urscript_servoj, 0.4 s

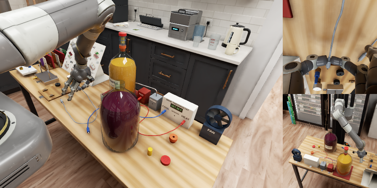R joints -2 74 45 82 -65 44 -124, 593 384 51, 0 24 -97, -99 11 3, 5, tips 0 -17 158, 30 99 174, 0 11 160, -30 99 174. Torso joints 868. Base. Camera 53 -359 610, 72 40 -56, 52 -85 6
servoj([-0.0334, 1.2887, 0.7881, 1.4375, -1.1319, 0.7762, -2.1667])
rq_move(247)
set_thumb([0.000, -0.017, 0.158])
set_index([0.030, 0.099, 0.174])
set_middle([0.000, 0.011, 0.160])
set_ring([-0.030, 0.099, 0.174])
set_torso([0.868])
set_base([0.000, 0.000, 0.0000])

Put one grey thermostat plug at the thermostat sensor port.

servoj([-0.0305, 1.2794, 0.7930, 1.4411, -1.1266, 0.7854, -2.1724])
rq_move(255)
set_thumb([0.000, -0.014, 0.156])
set_index([0.030, 0.102, 0.172])
set_middle([0.000, 0.007, 0.158])
set_ring([-0.030, 0.101, 0.173])
set_base([0.000, 0.000, -0.0001])
